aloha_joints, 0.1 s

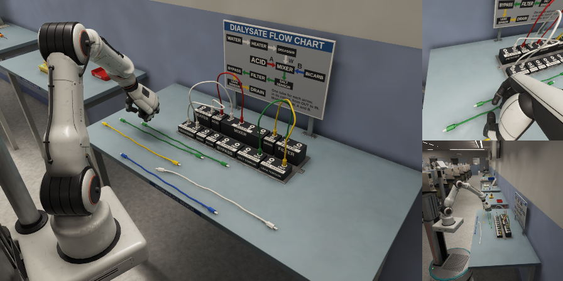R joints -54 26 100 -29 40 93, 456 536 92, -19 50 -84, 83 -38 -41, 9, tips 24 45 155, 25 88 157, 9 62 105, -14 57 94, -30 56 85. Torso joints 524. Base. Camera 18 -717 836, 44 69 -57, 82 -57 -5
[-0.938, 0.459, 1.747, -0.498, 0.700, 1.623, 0.07, 0.024, 0.045, 0.155, 0.025, 0.088, 0.157, 0.009, 0.062, 0.105, -0.014, 0.057, 0.094, -0.030, 0.056, 0.085, 0.524, 0.000, 0.000, 0.000]

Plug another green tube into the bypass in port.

[-1.042, 0.545, 1.683, -0.767, 0.639, 1.745, 0.06, 0.024, 0.045, 0.154, 0.025, 0.089, 0.156, 0.009, 0.062, 0.105, -0.014, 0.057, 0.094, -0.030, 0.056, 0.084, 0.524, 0.000, 0.000, 0.000]
